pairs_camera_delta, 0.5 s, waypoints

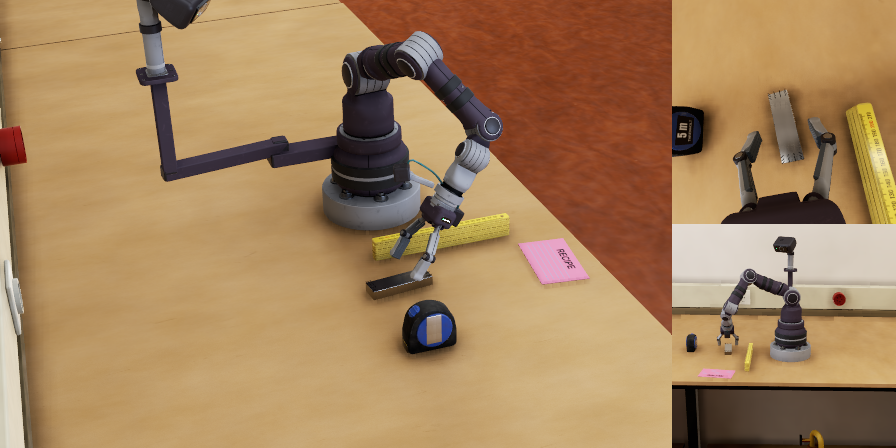R 110 57 1711, -50 84 22, -38 -44 82, 60. Camera 929, -5 -87 -49

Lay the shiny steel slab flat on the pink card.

position x=-8 y=+23 z=+9 rotation rx=-0.1 ry=-0.4 rz=-0.3
